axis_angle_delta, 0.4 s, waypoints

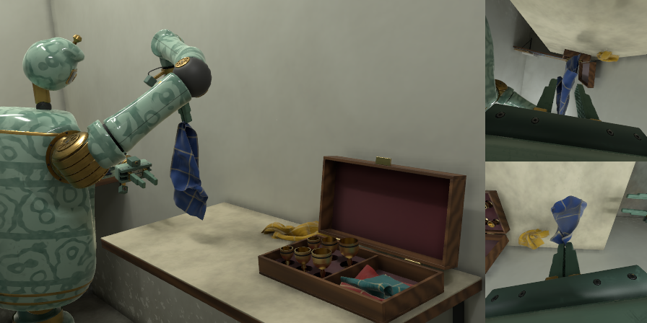R 478 -49 364, 16 -2 -99, -29 96 -6, 1. L 434 149 153, 3 -96 -26, 100 3 0, 33. Base. Camera -373 -1504 586, 57 80 -21, 80 -59 -8

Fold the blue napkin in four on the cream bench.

right position: 0.0 0.0 0.0; gripper: 0.0
left position: -0.6 -2.8 1.5; rotation: -0.16 -0.10 0.98 3.4; gripper: 3.0
base: 0.0 0.0 0.0
